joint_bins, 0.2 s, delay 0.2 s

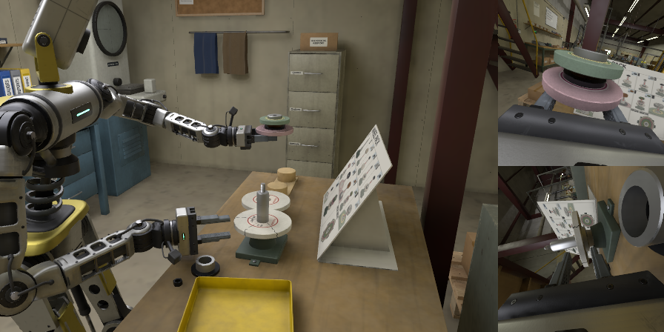R joints -2 20 -44 109 -71 -33 -7, 458 -52 78, 97 24 0, 0 0 -100, 36. L joints 39 66 -56 104 -40 -33 -69, 597 341 219, 100 -3 4, -3 -100 0, 69. Torso joints 460. Base. Camera 530 -949 544, -1 95 -32, 100 1 -1

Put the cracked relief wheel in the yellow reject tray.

140 121 129 116 135 131 124 84 128 128 128 128 128 128 128 136 128 128 128 128
